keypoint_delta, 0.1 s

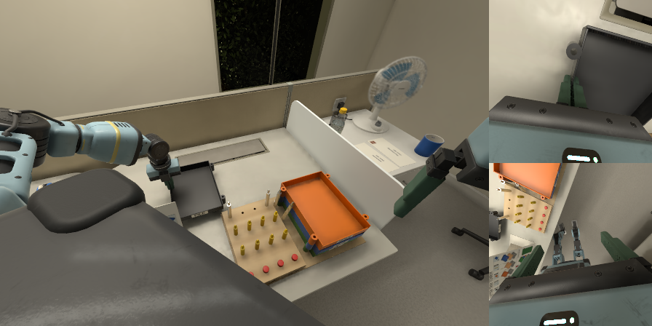R 251 204 101, 0 100 0, 84 0 -54, 110. L -304 606 492, -2 100 0, 94 2 34, 3. Base. Head 32 44. Camera 659, 0 69 72, 100 0 0

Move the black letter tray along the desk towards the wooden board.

R501500500499501500499501500 L515517508501500498510500501 B500500500
